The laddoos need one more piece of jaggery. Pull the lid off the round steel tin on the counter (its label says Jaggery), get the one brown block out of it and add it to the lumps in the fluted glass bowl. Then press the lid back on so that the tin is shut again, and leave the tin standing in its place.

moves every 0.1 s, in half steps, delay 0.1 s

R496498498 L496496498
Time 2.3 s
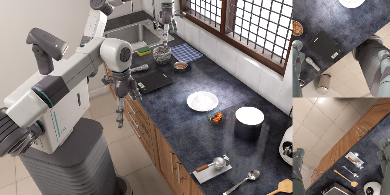C538 R467651432500600500536500593126t500425646i512574647m488574647e391611374 L513649563500600500464500407126t500575645i512426647m488426647e428610601

Rt500498499i500503499m500503499
Rt500490494i500510495m500510495
Rt500481487i500520488m500520488
Rt500477483i500524484m500524484
Rt500482485i500519486m500519486
Rt500490491
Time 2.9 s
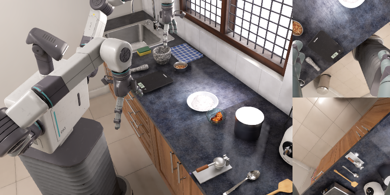C538 R467651432500600500536500593126t500404632i512595634m488595634e391611374 L513649563500600500464500407126t500575645i512426647m488426647e428610600

Ri500505496m500505496
hold
hold
L499504490493500491500
L504516477479500476500
L505524471470498465500
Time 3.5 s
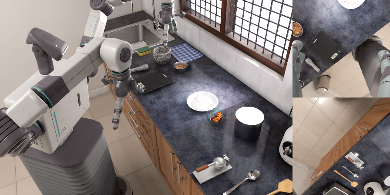C538 R467651431500600500536500593126t500398626i512602629m488602629e391611374 L513650562502600498464499407126t500575645i512426647m488426647e427611602

L505526469466498464500
L506526465466498464500
L508528463466498462500e482594558
L508528461468500463500e473580545
L506528461468500463500e461558532
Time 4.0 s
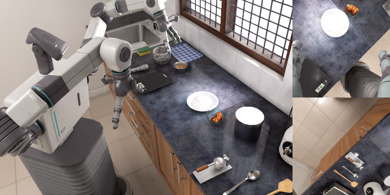C538 R467651432500600500536500593126t500398626i512602629m488602629e391611374 L517657553536588469463483409126t500575645i512426647m488426647e420632620

L508530461468498461500e455548527
L508528463468498461500e458542521
L510532465466500464500e468540516
L516536462466500464500
L520538460466498462500
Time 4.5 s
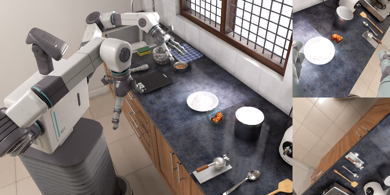C538 R466651432500600500536500593126t500398626i512602629m488602629e391611374 L520666542562557446454470416126t500575645i512426647m488426647e408646627

L521538457466498462500
L523538457470498465500
L528540459477494470500
L524536461488492479500
L515526470497494490500e542494493
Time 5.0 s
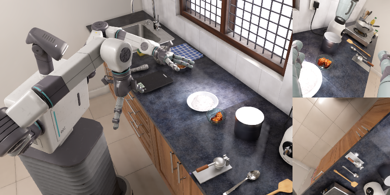C538 R467651432500600500536500593126t500398626i512602629m488602629e391611374 L528676530575518437445464425126t500575645i512426647m488426647e412662629

L510516479504494498500e533482492
L508512483506494499500
L508512485504494500500
L510512483504494500500
L514514478506494499500
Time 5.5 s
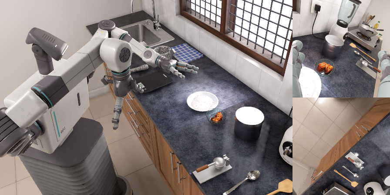C538 R466651432500600500536500593126t500398626i512602629m488602629e391611374 L532681524580515441448468421126t500575645i512426647m488426647e422658627

L524528465510490499500e560536481
L537542450514484498500
L548554442516480498500
L552556440516480498500e592624442
L548554442516482498500e585602430
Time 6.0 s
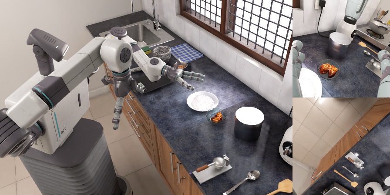C538 R467651431500600500536500593126t500398626i512602629m488602629e392611374 L541691514586520452457476413126t500575645i512426647m488426647e439673621

L542544443514484498500e577562431
L544550441514484498500e580538425
L552548438516482496500e581524417
L552552438516482498500e575522409
L548550442514484498500e565520410
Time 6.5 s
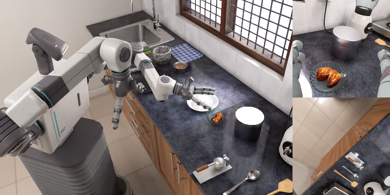C538 R466651432500600500536500593126t500398626i512602629m488602629e391611374 L555707499592524470472490405126t500575645i512426647m488426647e460689602

L539540453512486499500e548516422
L527528467510490499500e534514440
L514510480506494499500e520506462
L503506492
L500498498
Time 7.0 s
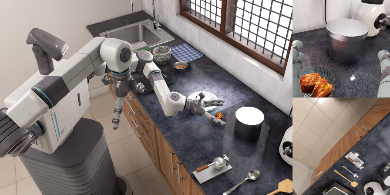C538 R467651432500600500536500593126t500398626i512602629m488602629e391611374 L566717488595526483483500402126t500575645i512426647m488426647e472693585

hold
hold
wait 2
L496494498
hold
L496494500
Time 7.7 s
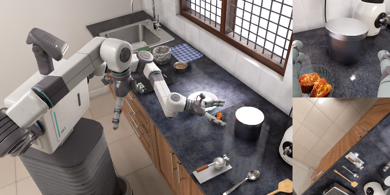C538 R467651432500600500536500593126t500398626i512602629m488602629e391611374 L566717488595526483483500401126t500575645i512426647m488426647e472693585

hold
hold
L517510488e514490478
L538524478e526480459
L553530472e530486446
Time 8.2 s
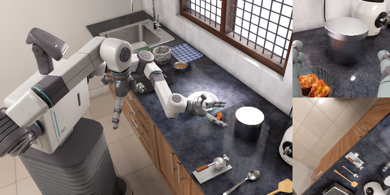C538 R466651432500600500536500593126t500398626i512602629m488602629e391610374 L569719486595526483483500402126t500575645i512426647m488426647e473692583

L559532471e524500443
L556526478e520500445
L547514485e517492456
L543512491e514496460
L541508491
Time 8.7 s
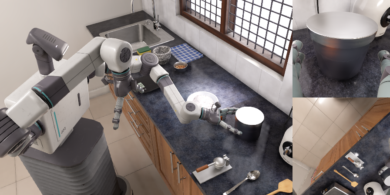C538 R467651432500600500536500593126t500398625i512602629m488602629e391610374 L584727481595526483483500401126t500575645i512426647m488426647e479689571

L537506492
L530506495
L516502496
hold
hold
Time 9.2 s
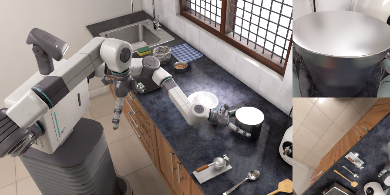C538 R467651431500600500536500593126t500398626i512602629m488602629e391611374 L592729479595526483483500401126t500575645i512426647m488426647e481690563

hold
L498496500t500497500i500503500m500503500
Lt500492500i500509500m500509500
Lt500488500i500512500m500512500
Lt500489500i500511500m500511500
Lt500494501i500501501m500500501
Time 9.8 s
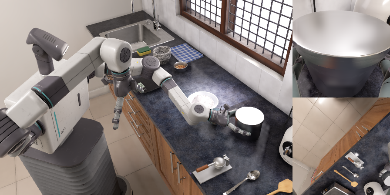C538 R467651431500600500536500593126t500398626i512602629m488602629e391611374 L592729479595526483483500401114t500567645i512435647m488436647e481690563

Lt500484504i500512503m500511503
Lt500468504i500526504m500525504
Lt500460502i500535503m500534503
Lm500532502
Lt500457499i500535501m500534501
hold
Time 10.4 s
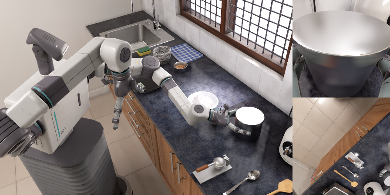C538 R467651432500600500536500593126t500398626i512602629m488602629e391610374 L592729479595526483483500401111t500565647i512436648m488437648e481690563

hold
Rt500506505i500493504m500493504 L494468499e504482500
Rt500511510i500487508m500487508 L486438500e509454509
Rt500512510i500487508m500487508 L474418501500498498500e510434515
Rt500512509i500488508m500488508 L456424505e504442522
Rt500505503i500497502m500497502 L436446505500496500500e497466527
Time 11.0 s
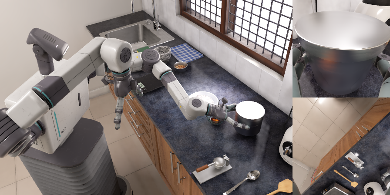C538 R467651432500600500536500593126t500409635i512589637m488589637e391610374 L588717479595526484483500401108t500563647i512438648m488439648e482681566

R500500504t500514507i500489505m500489505 L418472505500494500500
R517510522500496500500t500503502i500497502m500497502 L406490504500494500500
R533524545500490500500 L400496505500494500500
R548534567500486500500t500501501i500498501m500498501e562508548 L396500505500492500500
R553538579500484498500t500519507i500485506m500485506e567508559 L396502505500492500500
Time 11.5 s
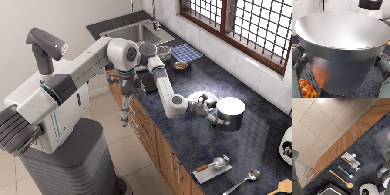C538 R472655438499600500531500595126t500417640i512583641m488583641e396611377 L565712481596526489488500401108t500563647i512438648m488439648e480677576

R557542582500484498500t500499500i500501500m500501500e571516565 L394500506500494500500
R557542580502484498500t500507503i500494503m500494503e570522567 L394498506500494498500
R557542580502482500500t500491497i500506498m500506498e568528573 L394500504502494498500
R555540576500482500500t500493497i500505498m500505498e563532576 L398500503502492500500
R555540576500484498500e559536578 L398498503500492500500
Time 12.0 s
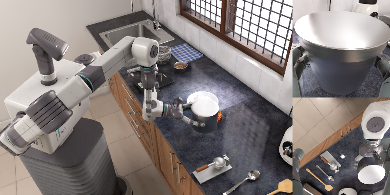C538 R488667461499600500515500599126t500422643i512578644m488578644e414615396 L536713483596526494494500400108t500563647i512438648m488439648e478679579

R555540578502484498500e556540584 L396498503500494498500
R550538575502484498500e548542585 L400500503500494498500
R546536567500486498500e539544584 L406500502500494500500
R535524546500490498500 L430498502500494500500
R521514530502494498500 L450498500
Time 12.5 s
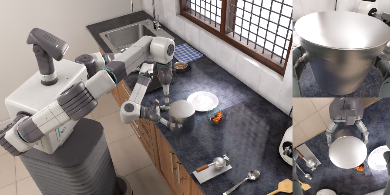C538 R503678481499600499501501600126t500416640i512582642m488582642e428625419 L511714484596526500500500400108t500563647i512438648m488439648e479684575

R507506513 L472498497
R498500502500498498500
R496496498
hold
R498500500t500503502i500498501m500498501
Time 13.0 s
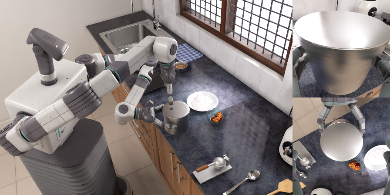C538 R505680484500600500499500600126t500416640i512582642m488582642e430628424 L506714484597526501501500400108t500563647i512438648m488439648e479686573

R506520499
R516542498
R522562500e518536518
R524572499e518540520
R516562500e515538512
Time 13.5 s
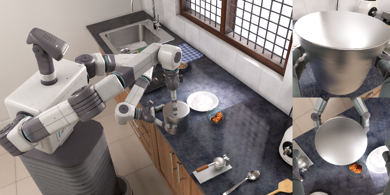C538 R510691485500600500499500600126t500419642i512581643m488581643e432633426 L506714484597526501501500400108t500563647i512438648m488439648e479686573

R504548498e510528501
R498536496e510520499 L496494498
R496526498e506514501
R496514498
hold
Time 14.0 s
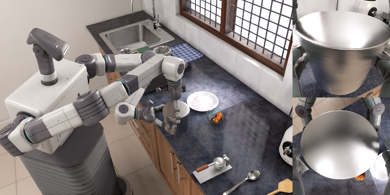C538 R512703485500600500499500600126t500419642i512581643m488581643e434639426 L506714484597526501501500400108t500563647i512438648m488439648e479686572

hold
hold
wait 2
R494496499
R492494499
R494494497
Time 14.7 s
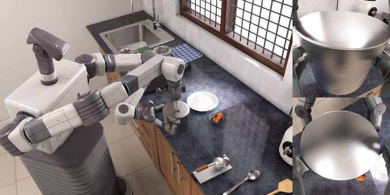C538 R511703485500600500499500600126t500419642i512581643m488581643e434639426 L506714484597526501501500400108t500563647i512438648m488439648e479686572

hold
hold
R496496500t500501500
Rt500506503i500495503m500495503
Rt500512503i500489504m500489504
Ri500489503m500489503
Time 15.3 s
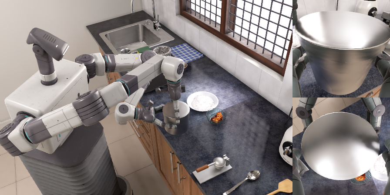C538 R511702485500600500499500600126t500421643i512580643m488580643e434638425 L506714484597526501501500400108t500563647i512438648m488439648e479686572

Ri500490502m500490502
Rt500491497i500489500m500489500
Rt500492498i500499500m500499500
Rt500511505i500490503m500490503
R498496496t500530508i500477504m500477504
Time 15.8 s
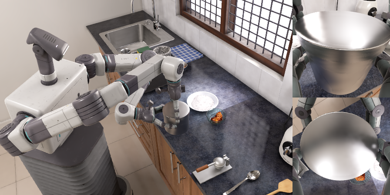C538 R511703485500600500499500600126t500422643i512565646m488565646e434638426 L506714484597526501501500400107t500563647i512438648m488439648e479686572

Rt500540506i500468503m500468503
Rt500537505i500468503m500468503
Rt500542505i500463500m500463500
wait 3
R496492496
R496488496 L496498498
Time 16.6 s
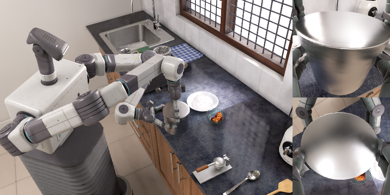C538 R511702485500600499499501600119t500428646i512563647m488563647e434638426 L506714484597526501501501400107t500563647i512438648m488439648e479686572

R498482498 L496500498
R498478498 L496502500
R498472498
R496476498
R496478498
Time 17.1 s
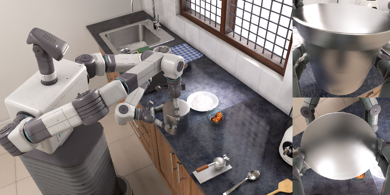C538 R511699484500600499499501600119t500427646i512563647m488563647e434637426 L506714484597526501501500400107t500563647i512438648m488439648e479687572

R496476498 L498496498
R496474498
R496474500
R496474500 L498494498
R496476498 L498492498
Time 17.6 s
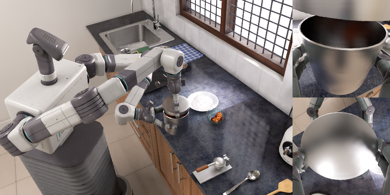C538 R511693484500600500499500600119t500427646i512563647m488563647e433636427 L506715484597526501501500400107t500563647i512438648m488439648e479687572

R496484496
R496492498
hold
L496496500
R496494496
R500476478e496494496
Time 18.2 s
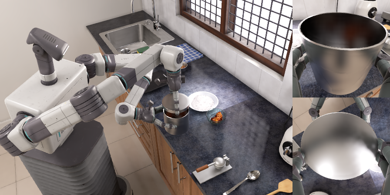C538 R511690484500600500499500600119t500427646i512563647m488563647e433635427 L506714484597526501501500400107t500563647i512438648m488439648e479686572

R503456455e491484487 L500494498498498500500
R505440435e492482481 L518484498484494502500
R506432425e494486481 L540476498470488505500
R509424420e492486483 L552470498460486506500
R508428425e495490490 L552472498456486505500
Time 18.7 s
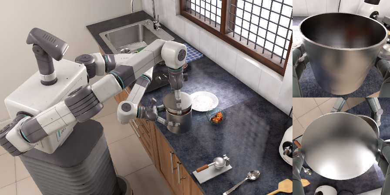C538 R513678472500600500499500600119t500427646i512563647m488563647e431630422 L511712484596528503506488401107t500563647i512438648m488439648e479686574

R506430429e496490498 L554474500456484503500
R503440439 L552480500458484501500
R503452451 L554484498456484499500
R500468466t500542505 L554488498456484499500
R498486484 L552490498458484499500
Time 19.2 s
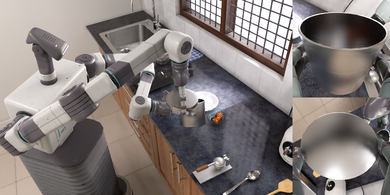C538 R516661454500600500499500600119t500427646i512563647m488563647e429626419 L527707484595532504521449416107t500563647i512438648m488439648e477687577

R495494494 L552492500455484497500
L552498498455484495500
R494496499 L552502498457484493500e501512490
L552508496459484492500
L554510498457484491500t500459499i500534501
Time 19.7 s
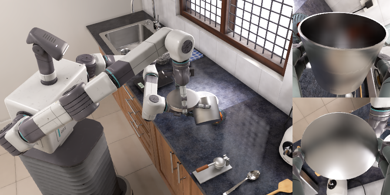C538 R517660452500600500499500600119t500427646i512563647m488563647e428626419 L542707484595531505529420448107t500563647i512438648m488439648e477691575

L550514499457486491500
L552518498458484488500
L552520496458484486500
L550520495460486486500
L542518497466488488500
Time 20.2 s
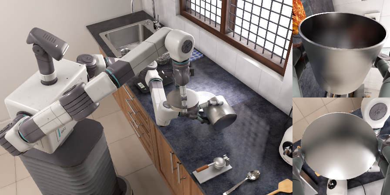C538 R517660452500600500499500600119t500427646i512563647m488563647e428626420 L558712484597525509525404490107t500563647i512438648m488439648e477697570

L532512498473490489500
Rt500541505 L516506498485494494500
L502498498496498496500
L496494498
hold
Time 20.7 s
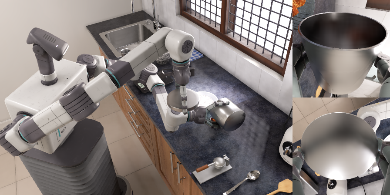C538 R517660452500600500499500600119t500427646i512563647m488563647e428626419 L566716484597519512518402511107t500563647i512438648m488439648e476702566

hold
hold
R494500499
hold
hold
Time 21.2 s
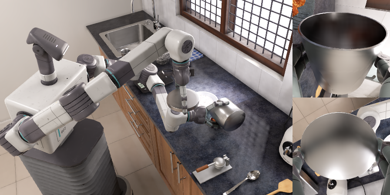C538 R517660452500600500499500600119t500427646i512563647m488563647e428626419 L566716484597519512518402511107t500563647i512438648m488439648e476702566

hold
L494492505490500497500
L493488511481500492500
L491488513479500490500
L493488511481500490500
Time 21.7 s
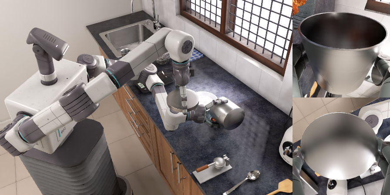C538 R517660452500600500499500600119t500427646i512563647m488563647e428626419 L565715485598517510514403520107t500563647i512438648m488439648e475702568

L493492509485500494500
L493494507487500495500
L494492505489500495500
L496492504491500495500
L494494505491500495500
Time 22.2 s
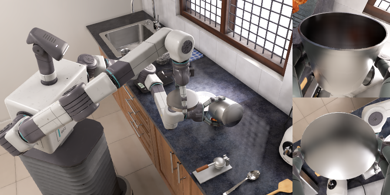C538 R517660452500600500499500600119t500427646i512563647m488563647e428626419 L564714487599513508509406532107t500563647i512438648m488439648e474703571

L494494505491500495500
L495494507491500495500e500498504
Rt500540506m500464501 L495494507489500495500
L494494505490500497500
L494494505492500497500
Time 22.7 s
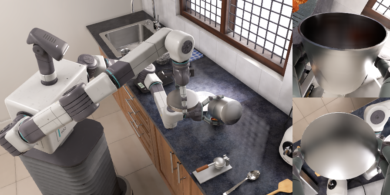C538 R517660452500600500499500600119t500427646i512562647m488563647e428626419 L563713489599509507506409541107t500563647i512438648m488439648e473704574

L494492505491500495500
L494492505491500495500
L494494505491500495500
L495496507489500495500
L495496507490500497500
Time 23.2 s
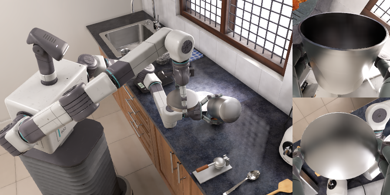C538 R516660452500600500499500600119t500427646i512562647m488562647e428626419 L563712491600506507502412548107t500563647i512438648m488439648e472704575

L495496507492500497500
L494494505491500495500
L494494505491500495500
hold
hold
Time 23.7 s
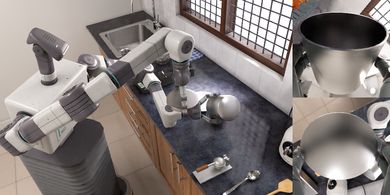C538 R517660452500600500499500600119t500427646i512562647m488562647e428626419 L562712492600504506500417555107t500563647i512438648m488439648e470705577

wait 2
L504490481515500504500
L512484464529500511500
L514488460538500516500
L508496463544500519500
L503496470546500519500
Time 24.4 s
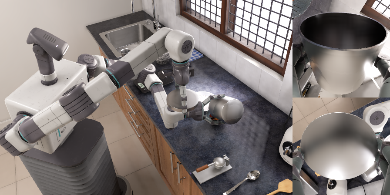C538 R517660452500600500499500600119t500427646i512562647m488562647e428626419 L565711487599510507506408539107t500563647i512438648m488439648e474704571

L497492472546502519500
L481486478544508517500e516472480
L464476482544514515500
L450470487544516513500
L447470490546518513500
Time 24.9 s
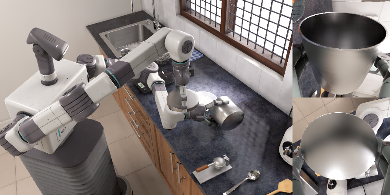C538 R517660452500600500499500600119t500427646i512562647m488562647e428626419 L562709480597523509523403496107t500563647i512438648m488439648e478697566

L447472490545518511500
L448476488545516509500
L448484488545516509500
L448488488545516507500
L446494488547518505500
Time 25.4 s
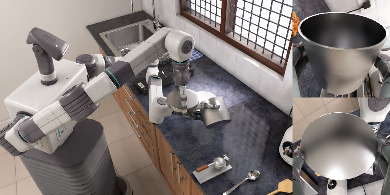C538 R517660452500600500499500600119t500427646i512562647m488562647e428626419 L548704477595531505529418452107t500563647i512438648m488439648e480690568

L446502488547516505500
L444510488547516503500
R496502500 L446516486546518501500
R499528510t500539506i500464500m500464500 L446524486546518499500
R500558522 L446534488546516499500e508492481
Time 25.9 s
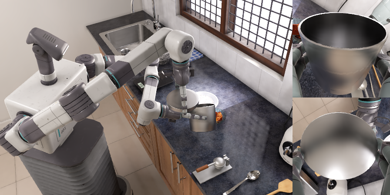C538 R517660453500600500499500600119t500427646i512562647m488562647e429627419 L534707474595532504521449417107t500563647i512438648m488439648e481687566

R505582530e514530500 L446544488546516497500
R508594535e517534508 L446550486546516495500
R506598540e521542512 L448556488542516493500
R506596540e522550516 L459558492536514494500
R506594538e520548520 L471550493524508495500
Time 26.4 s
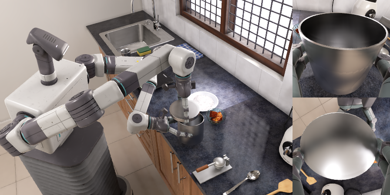C538 R519683461500600500499500600119t500426646i512562647m488562647e432634419 L520720470596528502505488401107t500563647i512438648m488439648e482687561

R507582531e517544524 L485532496510502499500
R503560524e512536521 L492514497502502500500
R500538514e510530515
R497518506e507518511 L498496500500500500500
R496504500e503510508
